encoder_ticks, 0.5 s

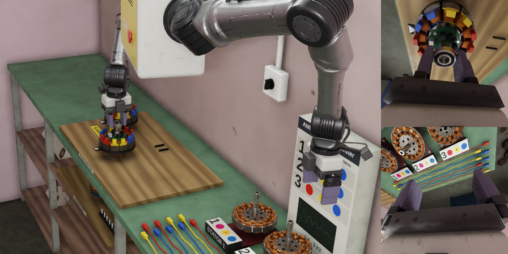R joints -43 121 -12 126 72 -30 56, 301 -447 1135, 0 0 -100, 0 -100 0, 94. L joints -7 80 -101 119 -26 -42 34, -66 420 950, 0 0 -100, 98 21 0, 39. Torso joints 620. Base. Camera -350 -1648 1893, 24 88 -42, 97 -24 4
1559,3423,1916,3479,2863,1704,2684,94,1971,2957,900,3396,1749,1569,2435,39,620,0,0,2048

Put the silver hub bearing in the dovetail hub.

1559,3423,1916,3479,2863,1704,2684,94,1972,2946,902,3382,1752,1573,2436,49,620,0,0,2048
